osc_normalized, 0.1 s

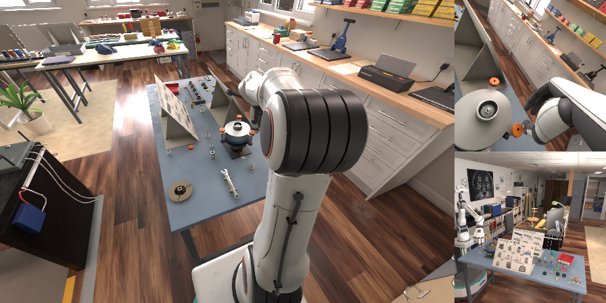R 594 -274 170, 0 0 -100, 51 -86 0, 23, tips 20 49 174, 34 93 178, 9 94 178, -14 57 94, -30 56 85. Base. Head -22 45. Camera 17 124 689, 66 -27 -71, -37 -93 0

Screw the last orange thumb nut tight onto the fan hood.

[-0.009, 0.034, 0.002, 0.000, 0.000, 0.000, 0.52, -0.001, -0.013, 0.002, 0.000, 0.000, 0.000, 0.000, 0.000, 0.000, 0.000, 0.000, 0.000, 0.000, 0.000, 0.000, 0.000, 0.000, 0.000, 0.000, 0.000]
